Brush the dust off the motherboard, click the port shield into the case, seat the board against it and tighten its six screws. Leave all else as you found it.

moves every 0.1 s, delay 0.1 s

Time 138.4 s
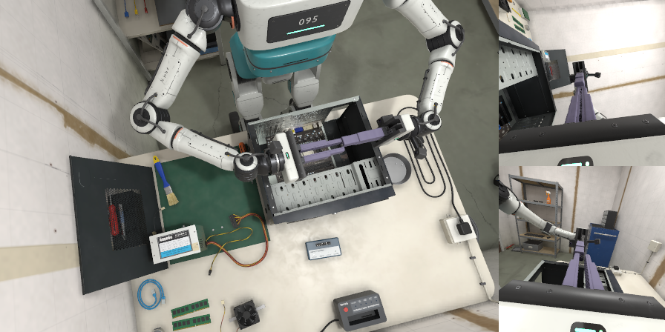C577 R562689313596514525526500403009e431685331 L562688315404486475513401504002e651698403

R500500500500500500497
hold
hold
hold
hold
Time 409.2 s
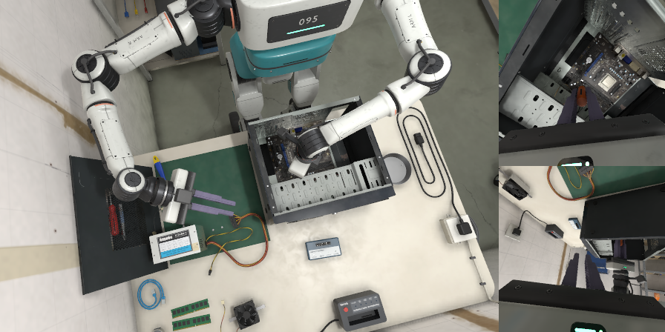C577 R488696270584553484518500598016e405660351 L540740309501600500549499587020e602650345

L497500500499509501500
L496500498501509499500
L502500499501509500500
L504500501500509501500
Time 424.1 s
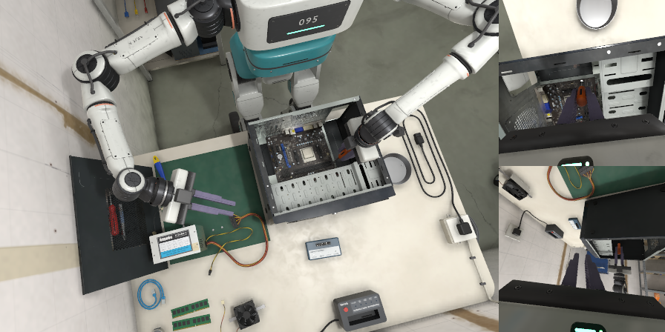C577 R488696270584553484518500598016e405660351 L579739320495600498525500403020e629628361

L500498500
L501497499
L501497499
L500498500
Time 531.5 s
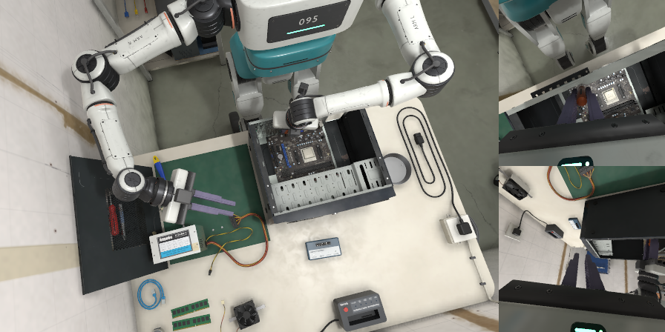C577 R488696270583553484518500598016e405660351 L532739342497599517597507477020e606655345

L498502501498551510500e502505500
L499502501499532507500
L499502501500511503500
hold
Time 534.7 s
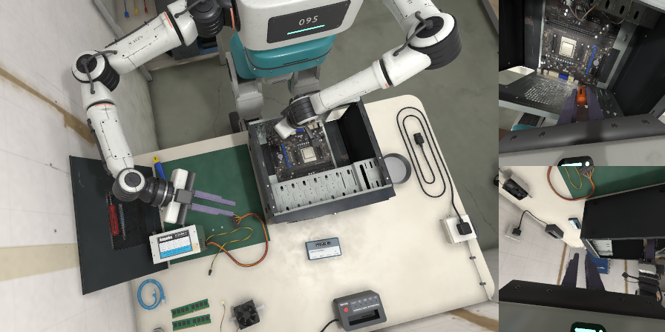C577 R488696270584553485518500598016e405660351 L532738342496598517437511423020e591626350

L500501500502449492500
L500501501501469495500
L500500500501489498500
hold
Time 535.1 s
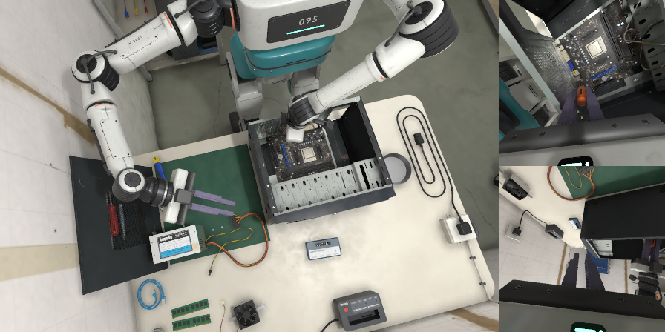C577 R488696270584553484518500598016e405660351 L532739342495599516492516402020e586621352

hold
L500502500499524504500
L500503500498547508500
L499502500497554510500
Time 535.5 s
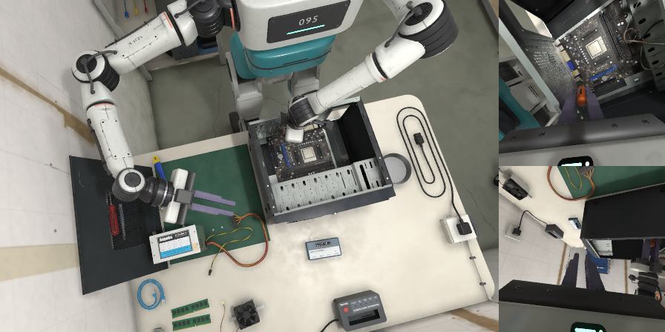C577 R488696270584553484518500598016e405660351 L532739342496598517468515406020e589625350

L499502500497554510500
L499502500498555510500
L499503500498555510500
L499503500497554511500
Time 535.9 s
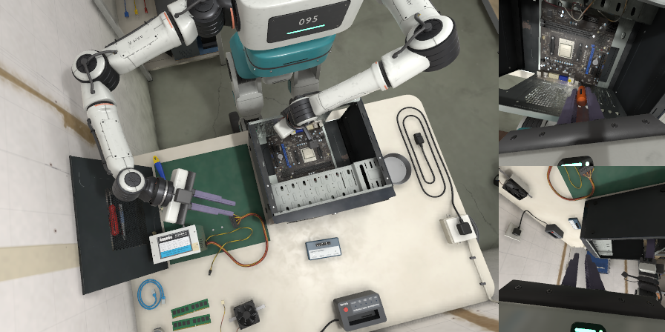C577 R488696270584553484518500598016e405660351 L532739342497598517408504460020e595632347

L499503500497554511500
L499503500498555511500e509515497
L499503500498555510500
L499503500498554510500
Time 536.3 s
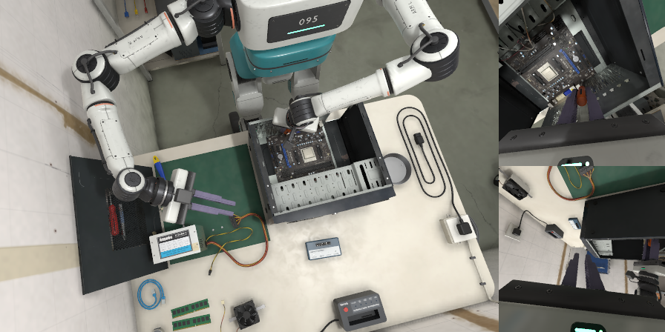C577 R488696270584553484518500598016e405660351 L532739342496598517409489541020e599639346

L499502500497555510500
L499502500497555511500
L499503500498555511500
L499503500498554510500
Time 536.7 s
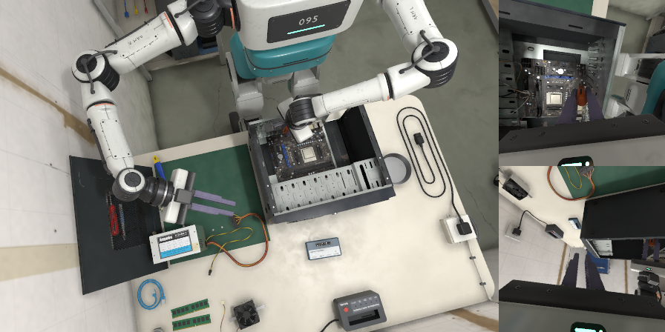C577 R488696270584553484518500598016e405660351 L531739342496598517471482594020e602645345

L500503501497554510500e504508500
L500502501497555510500
L500502500497555510500
L500503500497555510500
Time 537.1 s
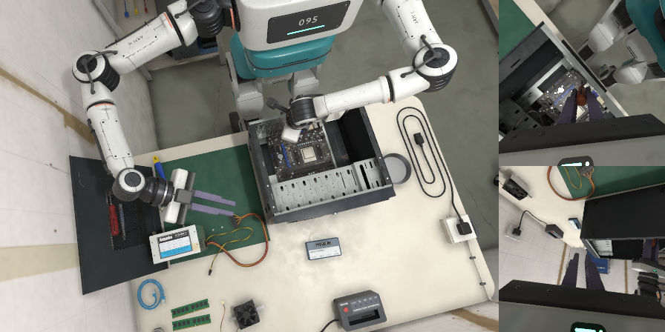C577 R488696270584553484518500598016e405660351 L531739342496598517552487585020e604649345

L500503500497555510500
L500503500497555509500
L499503499497555510500
L499503499497554510500e502506500
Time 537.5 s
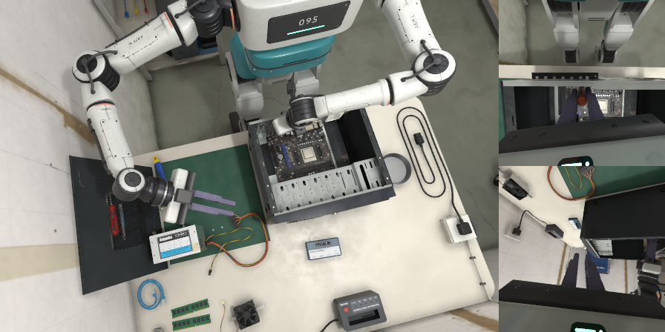C577 R488696270584553484518500598016e405660351 L532739342496598517598500518020e605654345

L499503499497554510500
L499503500497555510500
L500503500497551510500
L500503500498532506500
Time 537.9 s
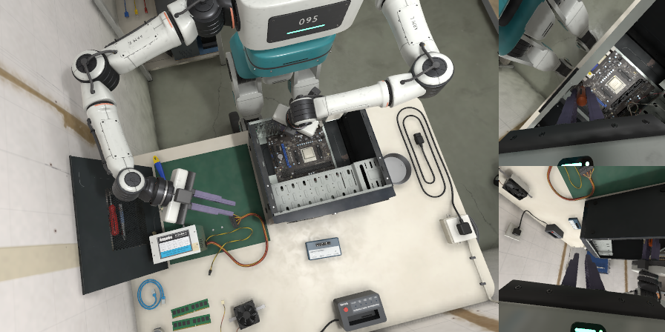C577 R488696270584553484518500598016e405660351 L532739342497598517580513441020e606656345

L499503500499511503500
hold
hold
L499500500499499500500
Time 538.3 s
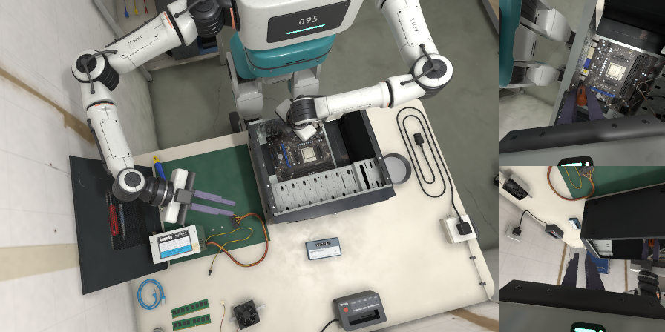C577 R488696270584553484518500598016e405660351 L532739342496598517567515427020e606657345

L499498500499494500500
L499498500500475497500
L500498500502456493500e499491500
L500499500503448491500
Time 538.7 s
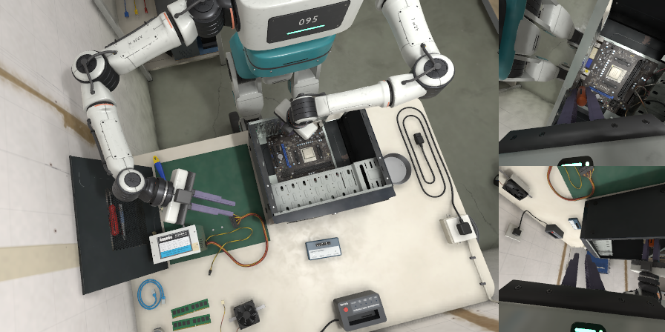C577 R488696270584553485518500598016e405660351 L532738342495599516584513447020e606655345

L499500499503446490500
L499500500502445491500
L500499500502446491500
L500500500503446491500e497491500
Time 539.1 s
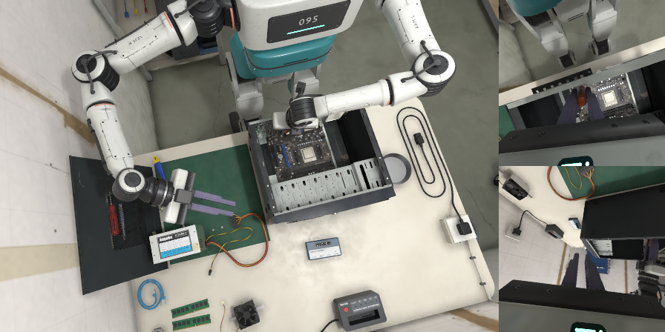C577 R488696270584553484518500598016e405660351 L531738342496599516597500526020e605651345

L499500500503446491500
L500500500502446491500
L500500500502445491500
L500500500502445491500e496486501
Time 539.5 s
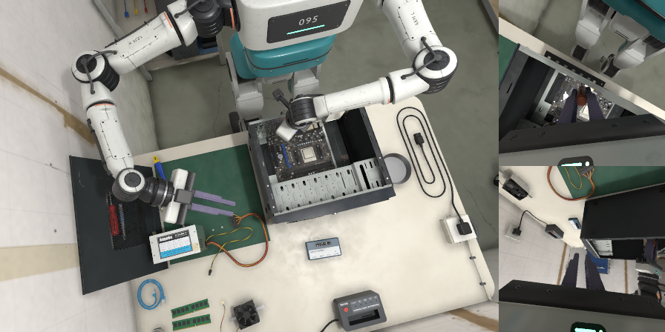C577 R488696270584553485518500598016e405660351 L531738342496598517546487588020e604647345

L500500500503446490500
L500499500503446491500
L500499500502446491500
L501500500502446490500
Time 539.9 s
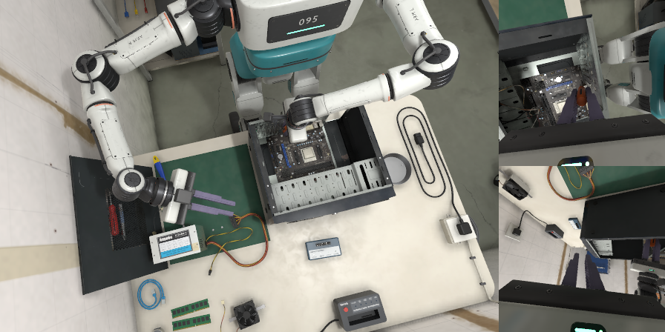C577 R488696270584553484518500598016e405660351 L532738342496598517454483587020e602642346

L500500500502446490500
L500500499502445491500e493483503
L500500499502445491500
L500500500502446491500
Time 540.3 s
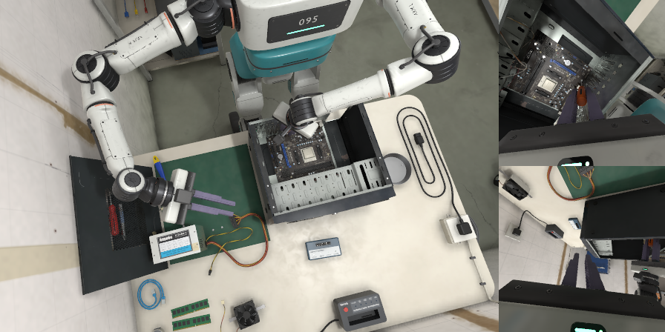C577 R488696270584553484518500598016e405660351 L532738342495598517403491524020e598635347

L500500500502446491500
L500500501503446490500
L500499500503446490500
L500499500502446491500
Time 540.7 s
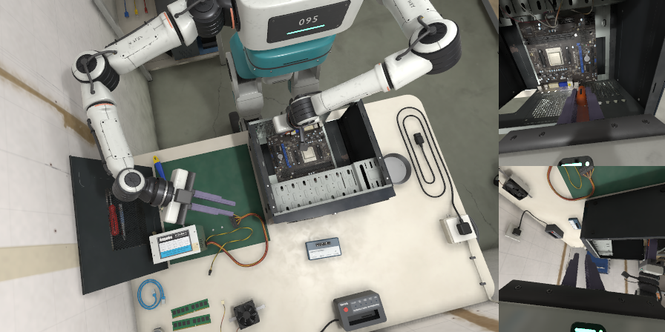C577 R488696270584553484518500598016e405660351 L532738342496598517411504454020e593629348

L501500500502446491500
L501501500503446491500
L500501500502449491500
L500500500501468494500
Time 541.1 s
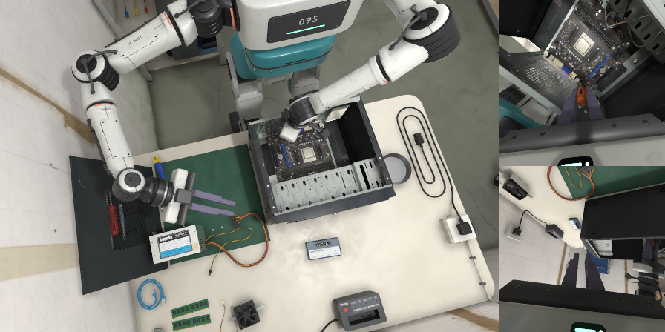C577 R488696270584553485518500598016e405660351 L532739342495598517475515404020e587622351

hold
hold
hold
L500502500500504501500
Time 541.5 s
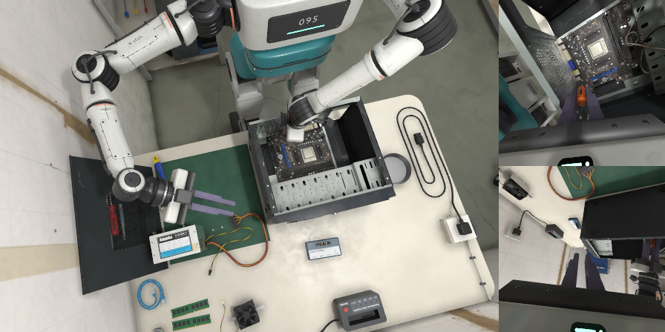C577 R488696270584553485518500598016e405660351 L532739342496599516493516402020e586621352

L500504500500508501500
L500503503500509501500
L500503505499509502500
L499503500500509502500
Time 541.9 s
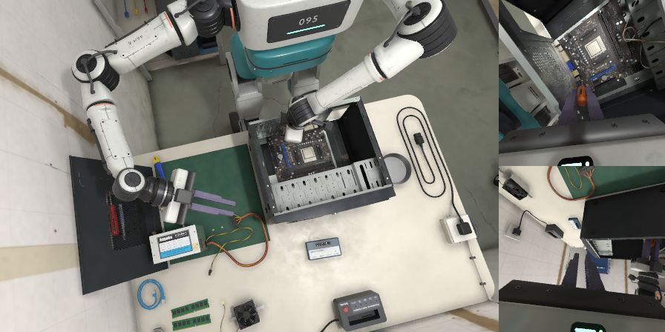C577 R488696270584553484518500598016e405660351 L532739342496599515481514403020e586621352

L498503495501510501500
L501503498500509502500
L504502504498509502500
L500502502498510502500
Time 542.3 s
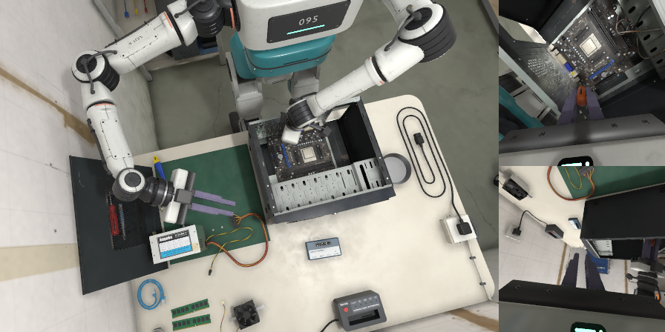C577 R488696270584553484518500598016e405660351 L532739342495598517469515406020e589623351

L495502498500510501500e500509496
L499503497500509501500e506509496
L505502500498509502500e512506498
L501502501498509503500e508505498
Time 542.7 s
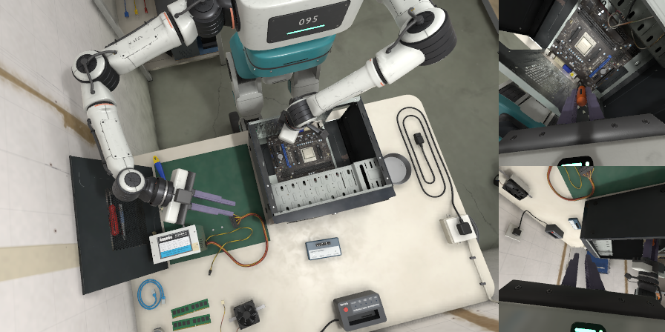C577 R488696270584553484518500598016e405660351 L532739342496598518456514411020e591627349

L496502501499509501500
L499502498499509501500
L504502497499510502500
L502502500499509503500
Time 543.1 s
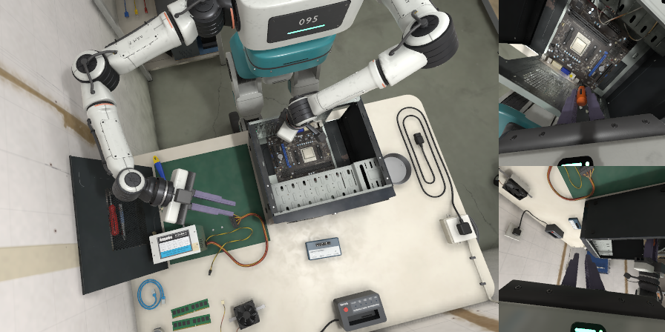C577 R488696270584553484518500598016e405660351 L532739342496598518444512418020e593628349

L497502504498509501500
L497502502498510500500
L500502499500509501500
L502502498501505502500
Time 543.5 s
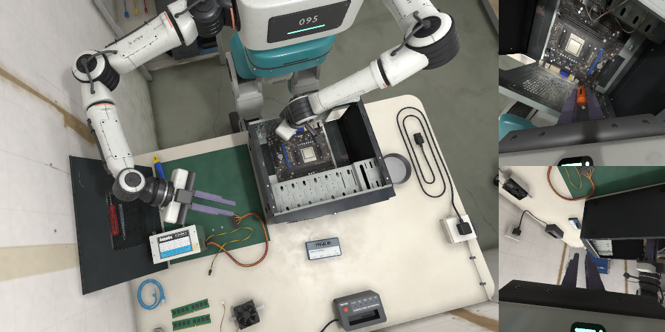C577 R488696270584553484518500598016e405660351 L531739342497599516433510426020e592629348

L501502499
L500502500
hold
L500502500499501500500
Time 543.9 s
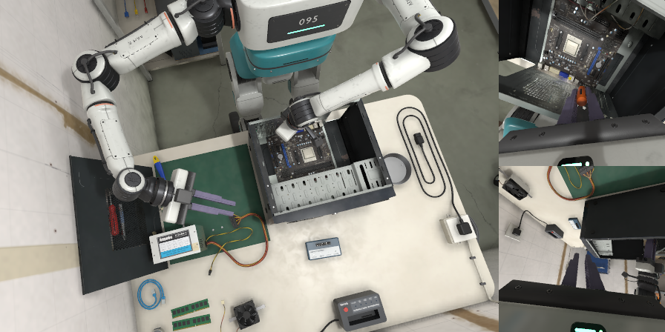C577 R488696270584553484518500598016e405660351 L532739342496598518431510428020e593630348

L500502500499504501500
L500502499499508502500
L499502497499509502500
L498502496499509502500
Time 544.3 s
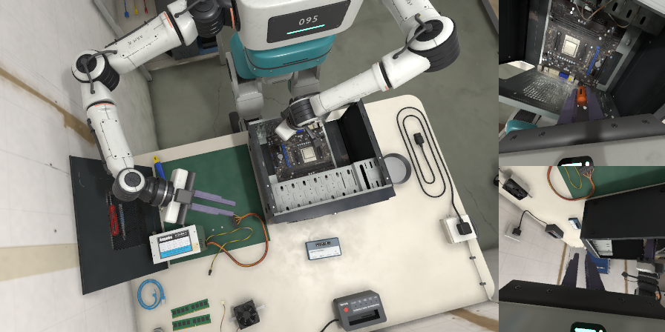C577 R488696270584553484518500598016e405660351 L532739342496598518426509434020e594631348

L501502500498509502500
L503502504497509502500
L500502502498509502500
L496502498500510501500
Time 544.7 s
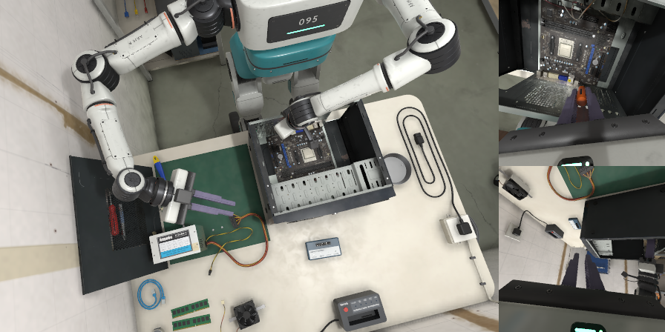C577 R488696270584553484518500598016e405660351 L532739342495599516416505446020e595631348

L499502498500509501500
L504502500499509502500
L501502501498509503500
L495502501499509501500
